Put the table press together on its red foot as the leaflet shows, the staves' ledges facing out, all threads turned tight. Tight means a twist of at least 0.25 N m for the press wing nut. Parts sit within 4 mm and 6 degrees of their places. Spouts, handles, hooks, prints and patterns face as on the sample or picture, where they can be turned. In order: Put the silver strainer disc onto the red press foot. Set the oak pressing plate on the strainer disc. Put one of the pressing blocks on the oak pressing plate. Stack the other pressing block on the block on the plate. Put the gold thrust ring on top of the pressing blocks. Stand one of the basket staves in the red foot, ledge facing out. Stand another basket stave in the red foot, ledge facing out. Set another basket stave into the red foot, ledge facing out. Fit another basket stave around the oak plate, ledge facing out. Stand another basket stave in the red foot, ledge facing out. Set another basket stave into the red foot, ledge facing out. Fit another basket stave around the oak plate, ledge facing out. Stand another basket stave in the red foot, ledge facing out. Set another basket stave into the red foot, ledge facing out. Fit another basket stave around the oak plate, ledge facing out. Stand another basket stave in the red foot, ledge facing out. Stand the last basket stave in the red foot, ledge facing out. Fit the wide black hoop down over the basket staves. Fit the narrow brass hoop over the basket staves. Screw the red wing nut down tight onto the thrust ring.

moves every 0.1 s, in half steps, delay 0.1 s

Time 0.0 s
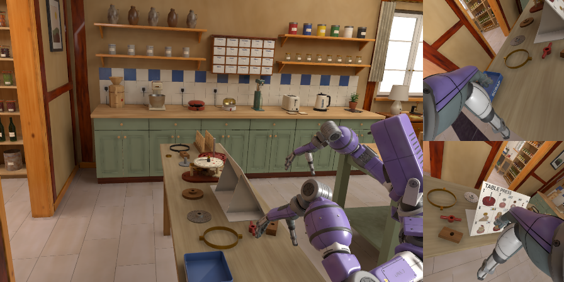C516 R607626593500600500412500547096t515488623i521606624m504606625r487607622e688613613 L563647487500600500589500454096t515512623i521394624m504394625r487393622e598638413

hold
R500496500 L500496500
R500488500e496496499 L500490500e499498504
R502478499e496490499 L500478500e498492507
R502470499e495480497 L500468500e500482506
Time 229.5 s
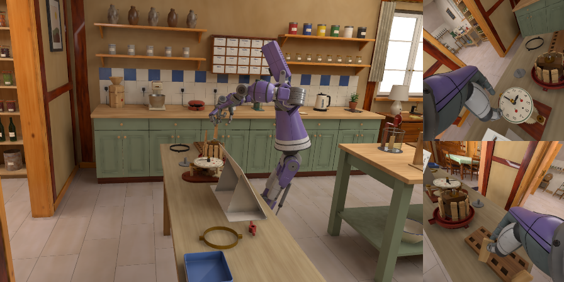C516 R514643877517594469420494440000t515536624i516554626m507544564r490542556e595592921 L526600715500600500593500463021t515478624i515428625m506457574r490460566e618555681

B514489554
B515488561
B517487569
B519486573
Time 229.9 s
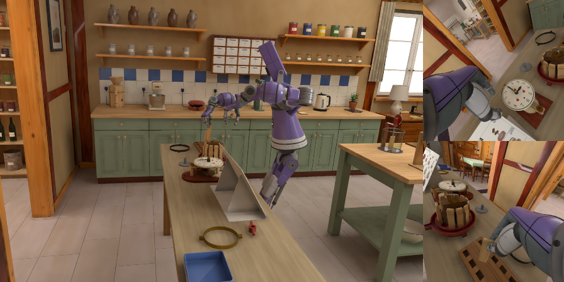C516 R499643864521594472431494428000t515536624i516554626m507544564r490542556e573592919 L535600705500600500598500478021t515478624i515428625m506457574r490460566e632555686

B521485578
B521484581
B521484582
B522484584
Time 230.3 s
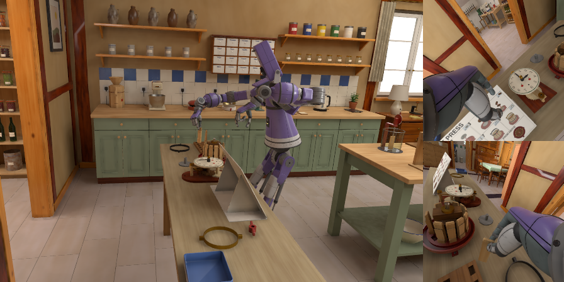C516 R481643840527594477448494415000t515536624i516554626m507544564r490542556e541592911 L552600694500600500600500500021t515478624i515428625m506457574r490460566e650555696

R502500499501500502500 B522484585
B522484584
B521484582
B520485576
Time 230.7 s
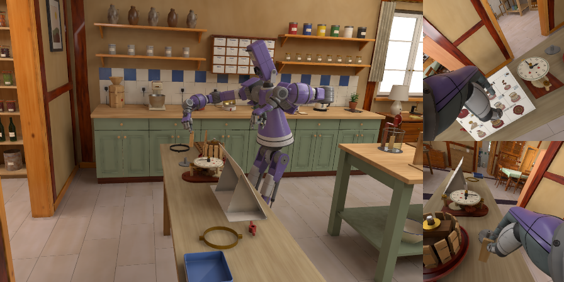C516 R469643810531594485471494405000t515536624i516554626m507544564r490542556e509592893 L573600685500600500597500525021t515478624i515428625m506457574r490460566e667555712

B518486571
B517487566
B515489559
B513490552
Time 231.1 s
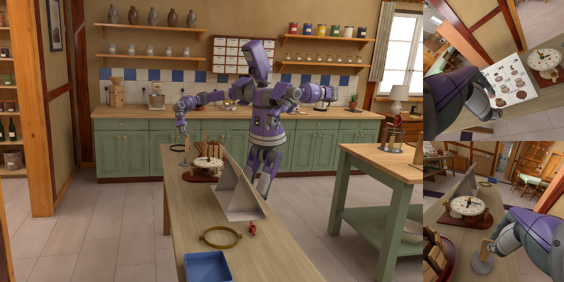C516 R463644783534594492492494401000t515536624i516554626m507544564r490542556e486592873 L591600683500600500590500544021t515478624i515428625m506457574r490460566e678555728

B511491544
B509493535
B506495525
B504497515
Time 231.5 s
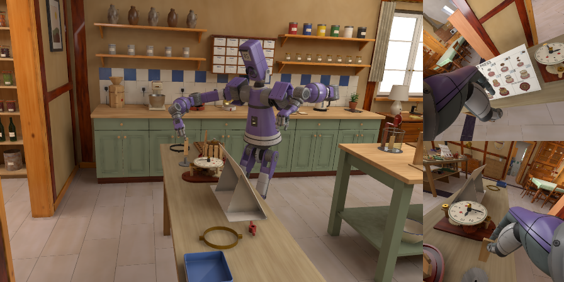C516 R463644765534594496505494400000t515536624i516554626m507544564r490542556e474592857 L604600683500600500583500556021t515478624i515428625m506457574r490460566e684555740

hold
hold
hold
hold
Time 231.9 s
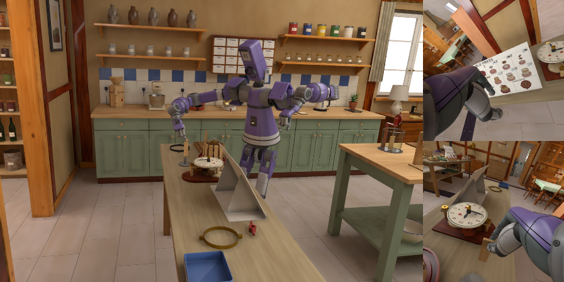C516 R463644762534594497507494400000t515536624i516554626m507544564r490542556e471592854 L606600683500600500581500558021t515478624i515428625m506457574r490460566e684555742

hold
R502498501500494500500
R509494504500488500500
R524482506500480500500
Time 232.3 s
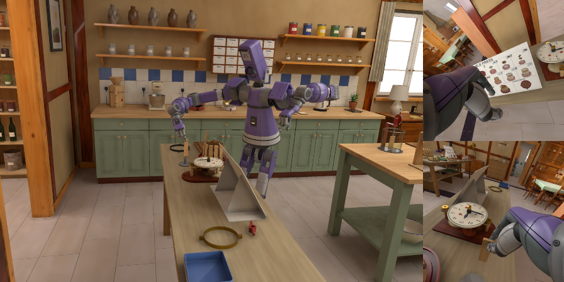C516 R464643762534594498509494401000t515536624i516554626m507544564r490542556e471592854 L606600683500600500581500558021t515478624i515428625m506457574r490460566e684555742

R540472508500472500500
R557462511500466500500
R570456513500464500500t503513496i502488496m500501499r499501499
R580452517499464498500
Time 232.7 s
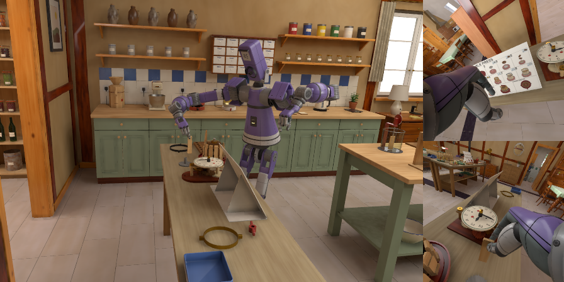C516 R471638764534594504527494404000t515536624i516554626m507544564r490542556e471591853 L606600683500600500581500558021t515478624i515428625m506457574r490460566e684555742

R581454523499464498500
R584458526500464500500
R587462527502464499500e498486499
R587468529501464498500e497488497
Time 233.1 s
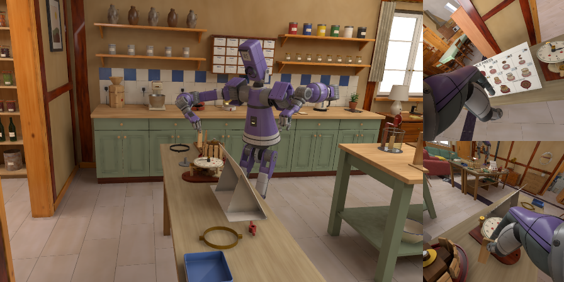C516 R488629768532594512551494414000t515536624i516555626m507545563r489543555e471589854 L606600683500600500581500558021t515478624i515428625m506457574r490460566e684555742

R584472532501464498500e498492494
R585480536502464499500
R582484539500464500500
R580494542501464498500
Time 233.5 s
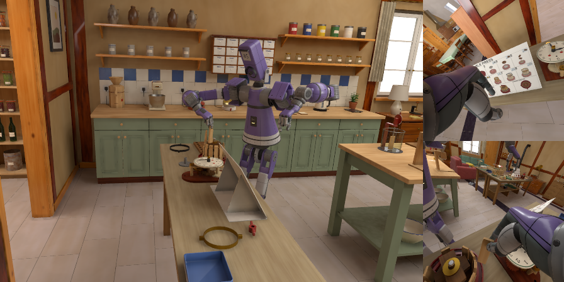C516 R506623775527594521572494430000t515536624i516555626m507545563r489543555e470587853 L606600683500600500581500558021t515478624i515428625m506457574r490460566e684555742

R577500543501464498500
R568512541500466500500
R556520538500470500500
R542526530502476499500
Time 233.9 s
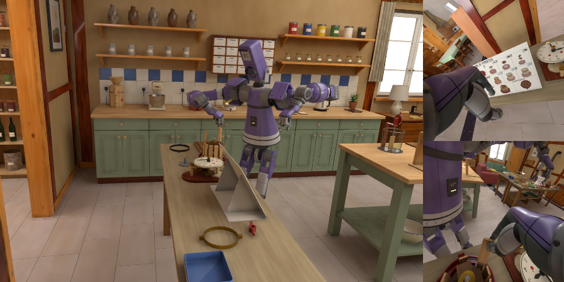C516 R522623784521594527587495451000t515536624i516555626m507545563r489543555e470589851 L606600683500600500581500558021t515478624i515428625m506457574r490460566e684555742

R524526518502484499500e500508492
R510518507500492500500
hold
R500500500
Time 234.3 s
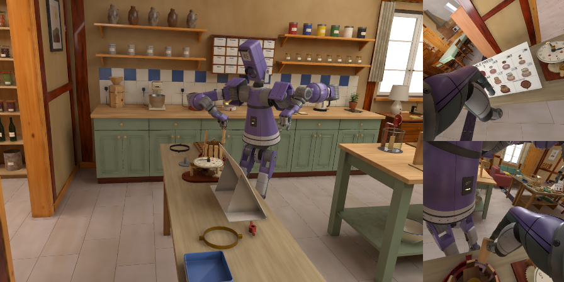C516 R528628789517594530593495463000t515536624i516555626m507545563r489543555e471591849 L606600683500600500581500558021t515478624i515428625m506457574r490460566e684555742

hold
R498504501
R498516499499500498500
R498532499501498496500
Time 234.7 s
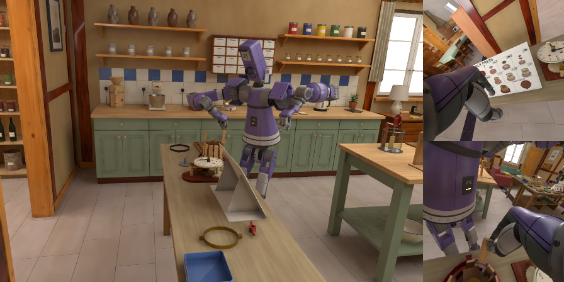C516 R528628789517594530593495463000t515536624i516555626m507545563r489543555e471591849 L606600683500600500581500558021t515478624i515428625m506457574r490460566e684555742

R499556498501498496500
R498576499499500496500
R498584501499500496500
R500584500
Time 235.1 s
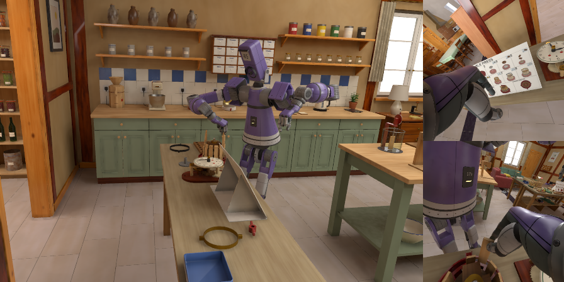C516 R528639789520593530593492463000t515536624i516555626m507545563r489543555e472596850 L606600683500600500581500558021t515478624i515428625m506457574r490460566e684555742

R502566499t501512496i502486495e508520498
R500546500
R498522501
R500508500
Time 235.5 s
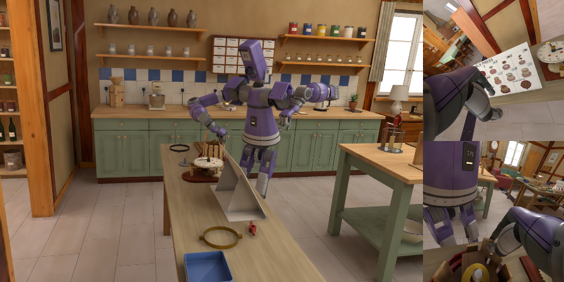C516 R528653789521593530593491464000t515536624i516555626m507545563r489543555e474601849 L606600683500600500581500558021t515478624i515428625m506457574r490460566e684555742

hold
hold
hold
R502502499
hold
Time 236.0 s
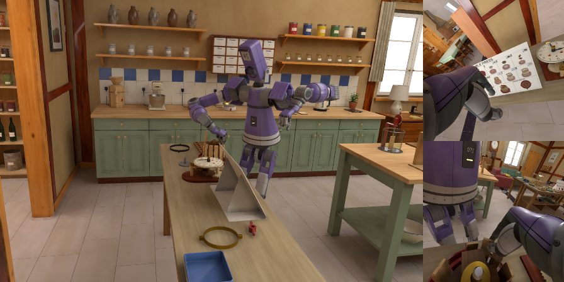C516 R528654789521593530593491463000t515536624i516555626m507545563r489543555e474601849 L606600683500600500581500558021t515478624i515428625m506457574r490460566e684555742

R502504499
R500504500
R500506500
R500506500
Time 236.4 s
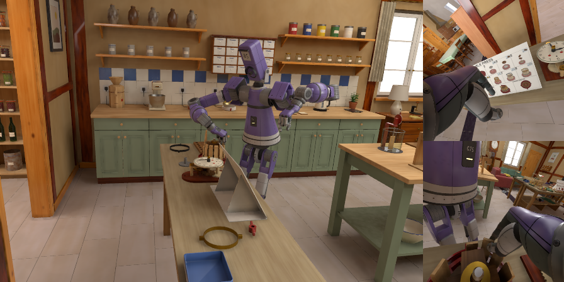C516 R528655789521593530593491463000t515536624i516555626m507545563r489543555e474602849 L606600683500600500581500558021t515478624i515428625m506457574r490460566e684555742

R500504500
R500504500
R500504500
R500506500
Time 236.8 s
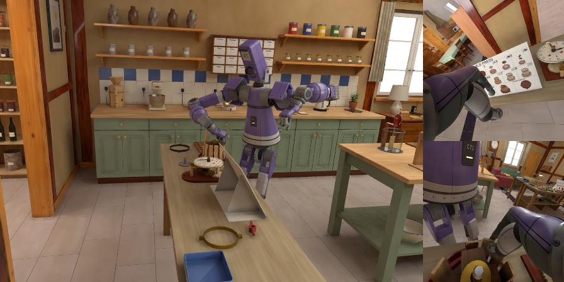C516 R528656789521593530593491463000t515536624i516555626m507545563r489543555e474602849 L606600683500600500581500558021t515478624i515428625m506457574r490460566e684555742

R500508500
R500510500
R500510500
R500510500
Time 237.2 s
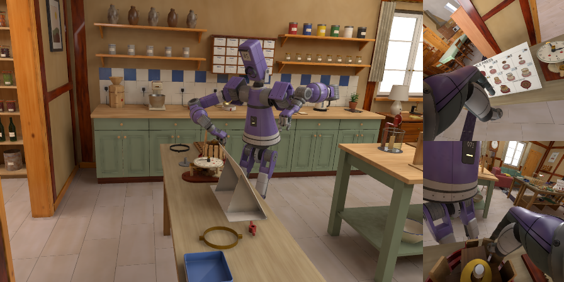C516 R528657789521593530593491463000t515536624i516555626m507545563r489543555e474603849 L606600683500600500581500558021t515478624i515428625m506457574r490460566e684555742

hold
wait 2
Rt501506498i501493498
R500498500t501500500i500499500
Rt500499500i500501500
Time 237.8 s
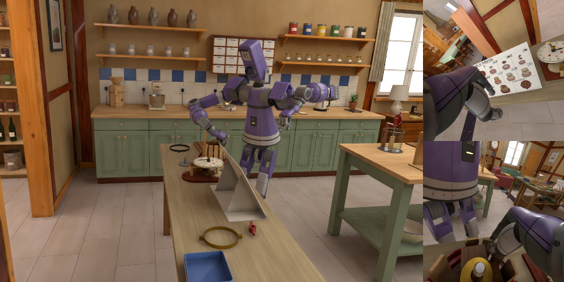C516 R528659789521593530593491463000t515535624i516555626m507545563r489543555e475603849 L606600683500600500581500558021t515478624i515428625m506457574r490460566e684555742

Rt500499500i500502500
R502498499t500498500
R502496499t500498500i500503500
R500484500t500493500i499509499m500498503r500498504
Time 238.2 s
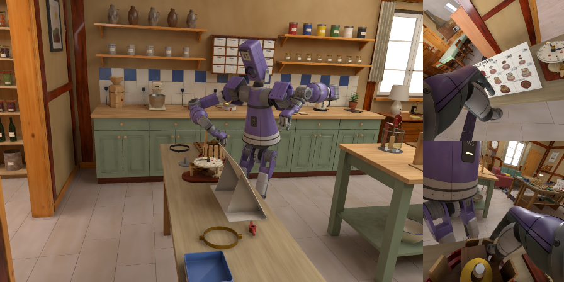C516 R528658789521593530593491463003t515533624i516557626m507545563r489543555e475603849 L606600683500600500581500558021t515478624i515428625m506457574r490460566e684555742

R498470499498502501500t500495500i499508499m500499504r501497506
R493454496497510503500t500498500m500499507r501498507
R488444493493520504500m500500504r500499506
R472438497489528505500r500500505
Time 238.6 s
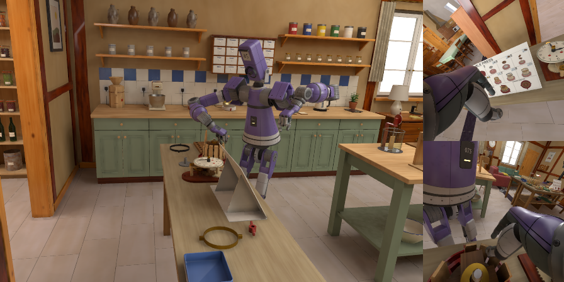C516 R527651788521594527591492459011t515528624i515565625m507544568r490541562e474601850 L606600683500600500581500558021t515478624i515428625m506457574r490460566e684555742

R460438505488532508500i500499500m500499504
R452440507488532508500
R449444504488530508500
R459458501491524507500m499500502
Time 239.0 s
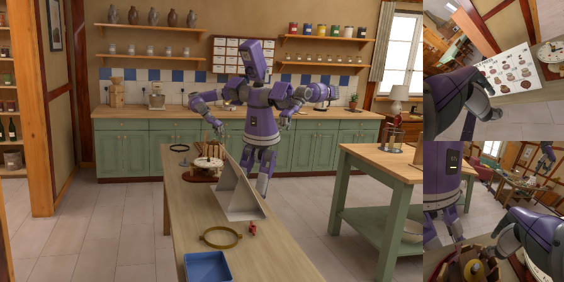C516 R519638788520597514580492441009t515529624i515565625m507543572r490541566e473592863 L606600683500600500581500558021t515478624i515428625m506457574r490460566e684555742

R471472500493518506500m499501502
R485486500
hold
hold
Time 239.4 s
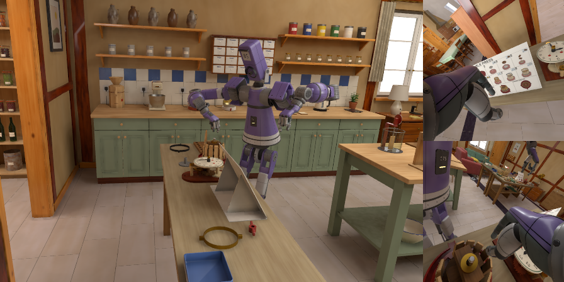C516 R513633788518598508574492433009t515529624i515564625m506543574r490541566e474587871 L606600683500600500581500558021t515478624i515428625m506457574r490460566e684555742

hold
B500500498
B500500491
B500500482
B500501471
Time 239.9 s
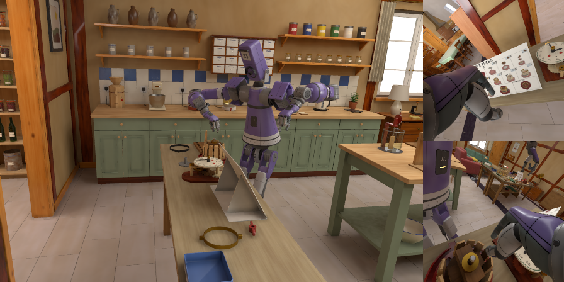C516 R513633789518598508573492432010t515529624i515564625m506544574r490541566e474587872 L604600683500600500582500557021t515478624i515428625m506457574r490460566e684555741

B500501462
B500501453
B500500445
B500501437
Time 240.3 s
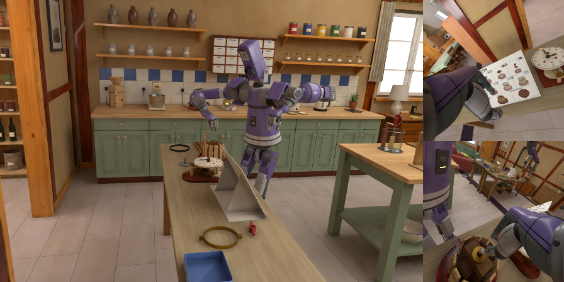C516 R510633798519598505564492424010t515529624i515564625m506544574r490541566e481587883 L588600681500600500588500547021t515478624i515428625m506457574r490460566e675555731

B500501431
B500501427
B500501422
B500501418
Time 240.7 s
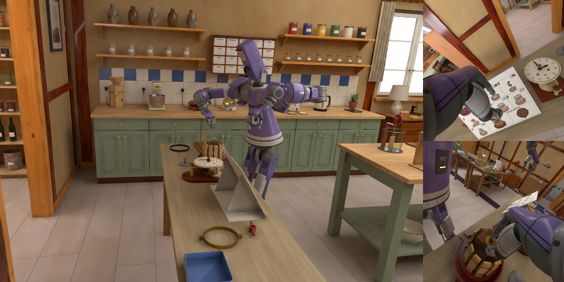C516 R508633814520598501547492412010t515529624i515564625m506544574r490541566e496587902 L560600684500600500596500528021t515478624i515428625m506457574r490460566e657555715

B500501417
B500501416
B500501417
B500501418
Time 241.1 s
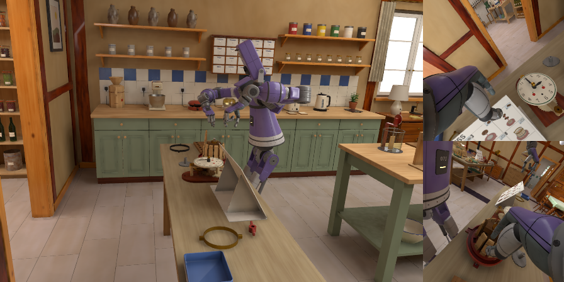C516 R509633833519598497525492403010t515529624i515564625m506544574r490541566e519587921 L529600694500600500600500504021t515478624i515428625m506457574r490460566e630555701

B500501422
B500501426
B500501432
B500501436
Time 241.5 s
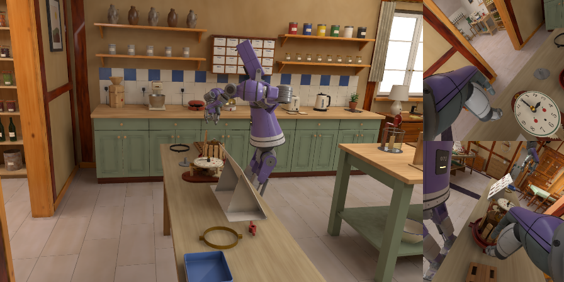C516 R515633850518598492502492400010t515529624i515564625m506544574r490541566e544587934 L503600710500600500598500481021t515478624i515428625m506457574r490460566e603555694

B500501445
B500501452
B500501462
B500500471
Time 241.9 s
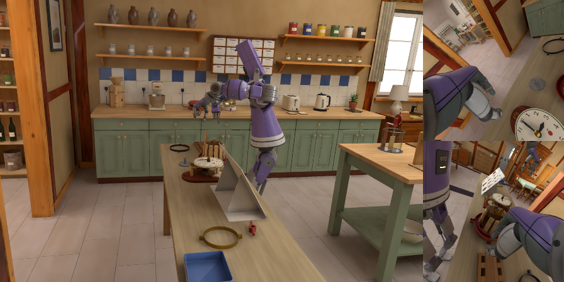C516 R521633860517598490487492401010t515529624i515564625m506544574r490541566e565587939 L487600724500600500594500466021t515478624i515428625m506457574r490460566e582555693

B500500480
B500500490
hold
hold
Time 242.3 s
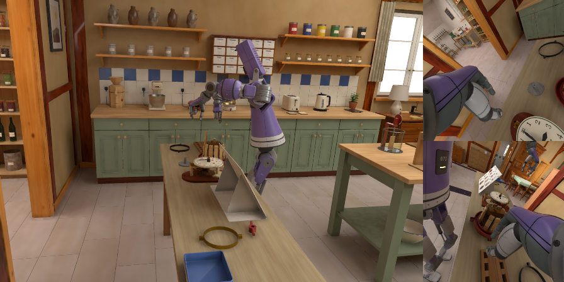C516 R523633864516598489482492402010t515529624i515564625m506544574r490541566e572587940 L483600730500600500592500462021t515478624i515428625m506457574r490460566e574555694

hold
hold
R491500505501506502500
R482502511502512506500
R475508522503520510500
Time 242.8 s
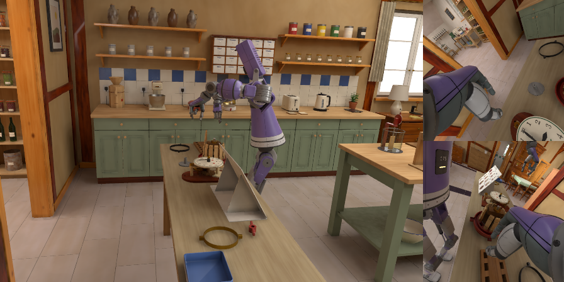C516 R522633864516598489481492402010t515529624i515564625m506544574r490541566e572587940 L483600729500600500592500462021t515478624i515428625m506457574r490460566e574555694

R471514529503524512500
R468518534504530513500
R469524538506532513500
R474524539508534514500
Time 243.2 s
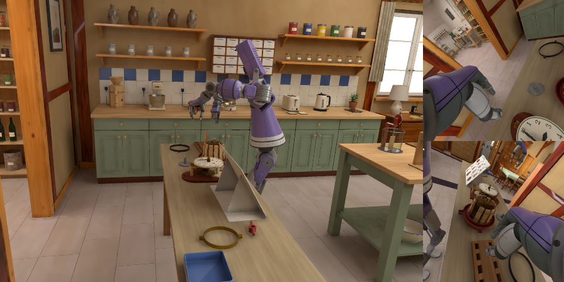C516 R516636869506599489465492407010t515529624i515564625m506544574r490541566e577585942 L483600729500600500592500462021t515478624i515428625m506457574r490460566e574555694

R476524540508534514500
R477522542508532514500
R477522544510532512500
R479522543512534511500
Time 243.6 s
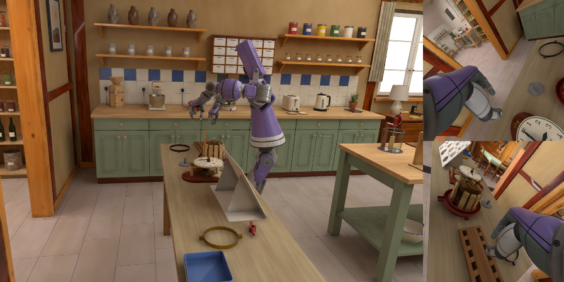C516 R510641878495600495444493417010t515529624i515564625m506544574r490541566e584582943 L483600729500600500592500462021t515478624i515428625m506457574r490460566e574555694

R478520541512534511500
R478516541512532511500
R478514541512532511500
R480516539513532509500
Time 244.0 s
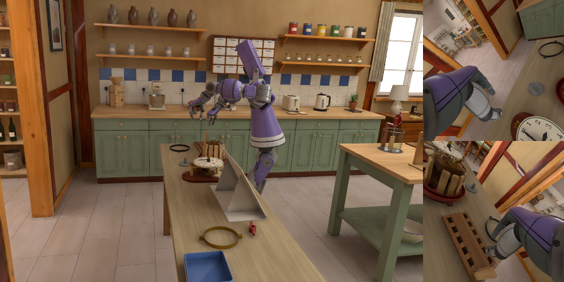C516 R505645887487599505427494432010t515529624i515564625m506544574r490541566e587581943 L483600729500600500592500462021t515478624i515428625m506457574r490460566e574555694

R480516539513532509500
R479516537513532509500
R478520533514534506500
R481526528514532506500
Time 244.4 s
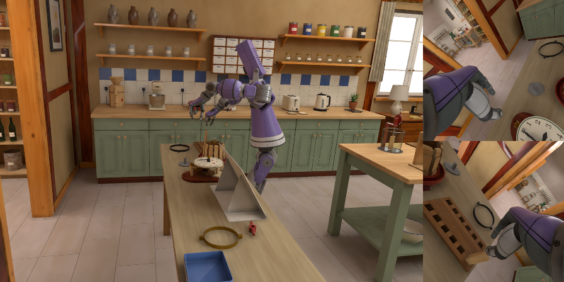C516 R501648896483597517413494451010t515529624i515564625m506544574r490541566e587582943 L483600729500600500592500462021t515478624i515428625m506457574r490460566e574555694

R486530523514530506500
R491530513511524503500
R495526504507516502500
R498516501
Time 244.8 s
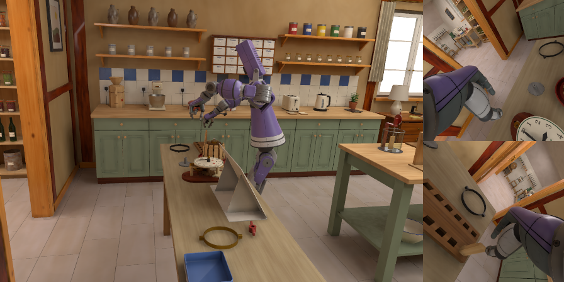C516 R498654901485594529405494470010t515529624i515564625m506544574r490541566e583588942 L483600729500600500592500462021t515478624i515428625m506457574r490460566e574555694

hold
hold
hold
R500514500
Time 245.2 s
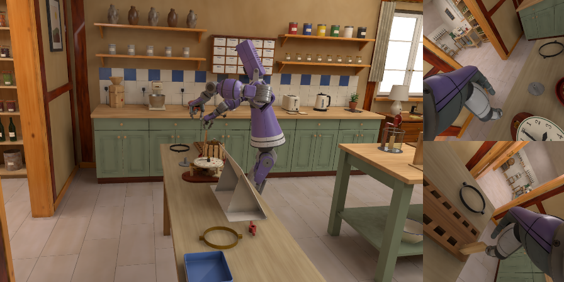C516 R498656901485594531404494472010t515529624i515564625m506544574r490541566e582590941 L483600729500600500592500462021t515478624i515428625m506457574r490460566e574555694

R501530502502502499500
R502538501
R502534499
R500522500
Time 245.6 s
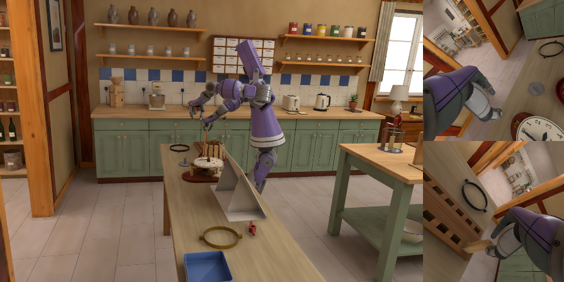C516 R498662902486594532404495473010t515529624i515564625m506544574r490541566e581592941 L483600729500600500592500462021t515478624i515428625m506457574r490460566e574555694

hold
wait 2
Rt500505500i500496500
hold
Rt500505500i500495500
